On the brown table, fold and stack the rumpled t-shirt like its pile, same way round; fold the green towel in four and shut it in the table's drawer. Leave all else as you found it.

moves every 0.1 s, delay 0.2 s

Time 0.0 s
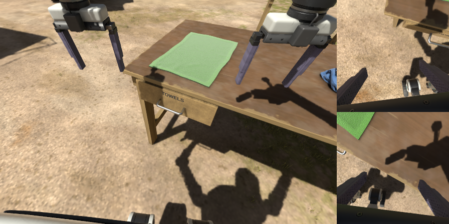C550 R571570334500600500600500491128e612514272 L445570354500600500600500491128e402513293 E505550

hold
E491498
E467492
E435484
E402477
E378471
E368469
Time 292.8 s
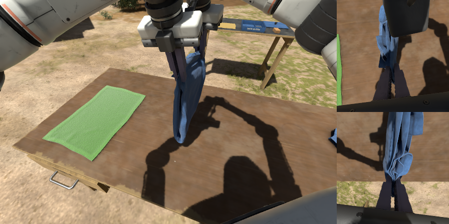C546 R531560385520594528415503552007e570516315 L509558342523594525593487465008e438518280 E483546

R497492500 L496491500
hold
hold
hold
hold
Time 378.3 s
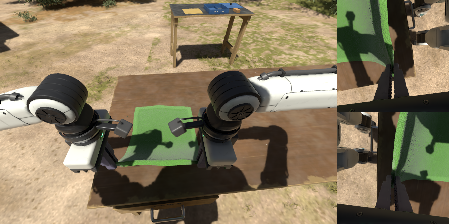C549 R526601289500600500498500600008e601536291 L460601288500600500502500400006e387550278 E500549

R500470495499500500500 L500470495499500500500e501476504
R500470494 L500470495e501473503
R500471494e499491500 L500471494e501474502
R500477495e498486499 L500477495e502481502
R500484496 L500484496e502490501
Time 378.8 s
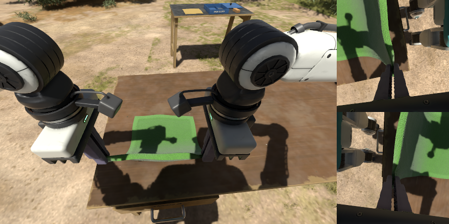C549 R525585286500600500498500600006e600527291 L460585285500600499503499400006e387535280 E500549

R500492498 L500492498
hold
hold
L500500500
hold
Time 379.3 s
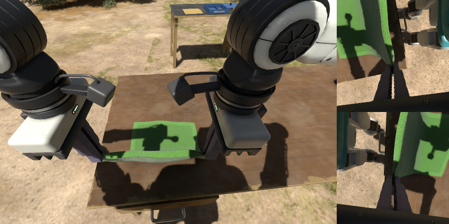C549 R525581285500600499498501600006e599524290 L460581284500600499502499400006e387532280 E500549

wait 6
R501503504 L501503505
R502507508 L502507511500501500500
R503510514500501500500 L503510518
R504512519 L503512523501502500500
R504513521500501500500 L503513525501502500500
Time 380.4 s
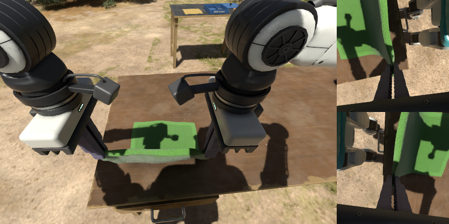C549 R526584290500600499499501600006e600526290 L461584290500600499501499400006e388534281 E500549

R503513521501502500500 L503512525501502500500
R502511522 L502511525
R501510523500501500500 L502510525500501500500
R501509525499500500500 L501509526499500500500
R501508526499500500500 L500508526499500500500
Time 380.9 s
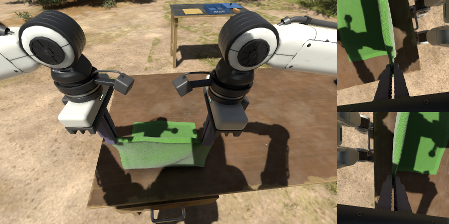C549 R528591302500600499501501600006e601531290 L462591304500600499498499400006e391538284 E500549

R500508526499500500500 L500507526499500500500
R500508526499500500500 L500507525499500500500
R500509526498500500500 L500509525499500500500
R500510525e493503504 L500511525499500500500
R500512524499500500500e493504504 L501513524499500500500
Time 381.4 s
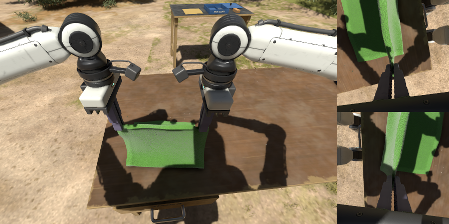C549 R528595316500600496501504600006e598534292 L462595317500600496498496400006e396541287 E500549

R500514523499500500500e492506504 L501514523499500500500
R500516522498500500500e491506504 L500515522499500500500
R500517521498500500500 L500516522499500500500
R500517520498500500500 L500518521499500500500
R501519519 L501519519499500500500
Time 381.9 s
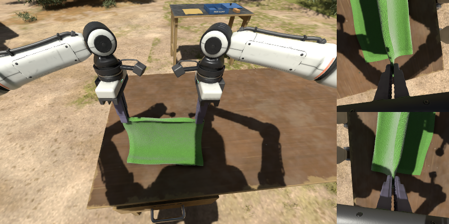C549 R528604329500600492501508600006e592537295 L463604331500600492498492400006e402544291 E500549

R501520518499501500500 L500520518499500501500
R500521517498500500500 L500521517498500500500e513503506
R500522516498500500500 L500523515498500500500e513505505
R500523514498500500500 L500523515499500500500
R500524513498500500500 L500524513499500500500
